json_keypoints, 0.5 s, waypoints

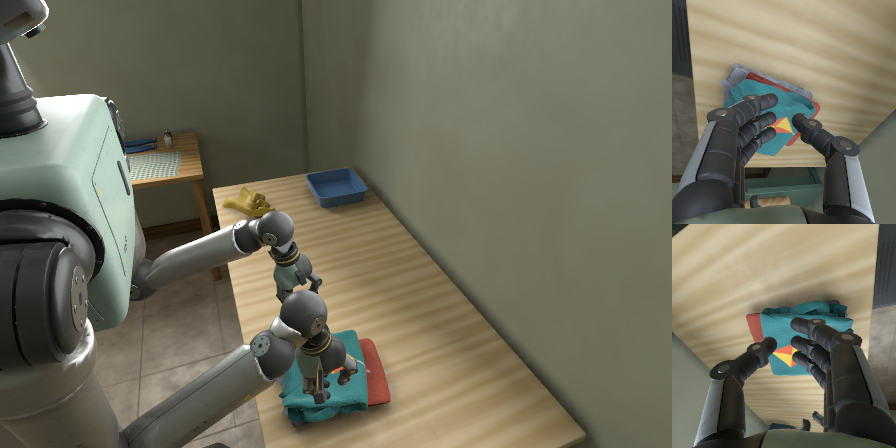R 423 -137 191, 23 4 -97, -94 25 -21, 15, tips 0 -17 145, 23 17 146, 0 16 146, -23 17 146. L 431 91 192, 22 -5 -98, 95 25 20, 17, tips 0 18 145, 23 -16 146, 0 -17 146, -23 -16 146. Base. Camera 268 -572 897, 28 77 -57, 94 -34 0
{"right": {"points": [395.1, -142.5, 308.1, 439.2, -141.8, 195.1, 405.8, -132.9, 187.7], "thumb": [0.0, -17.4, 144.9], "index": [23.0, 16.5, 146.4], "middle": [0.0, 15.6, 146.5], "ring": [-23.0, 16.5, 146.2]}, "left": {"points": [404.8, 96.3, 309.0, 448.4, 95.4, 195.7, 413.0, 86.0, 188.3], "thumb": [0.0, 18.4, 144.5], "index": [23.0, -15.9, 146.4], "middle": [0.0, -16.7, 146.4], "ring": [-23.0, -16.0, 146.5]}, "base": [0.0, 0.0, 0.000]}

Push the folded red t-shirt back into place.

{"right": {"points": [408.9, -145.0, 310.5, 448.8, -143.7, 196.4, 420.1, -135.5, 190.5], "thumb": [0.0, -16.5, 144.9], "index": [23.0, 14.8, 146.3], "middle": [0.0, 14.3, 146.5], "ring": [-23.0, 14.8, 146.2]}, "left": {"points": [418.2, 99.0, 311.4, 458.5, 97.5, 197.1, 425.7, 88.2, 190.9], "thumb": [0.0, 16.2, 144.5], "index": [23.0, -15.2, 146.4], "middle": [0.0, -14.7, 146.4], "ring": [-23.0, -14.6, 146.4]}, "base": [-0.1, -0.5, 0.000]}
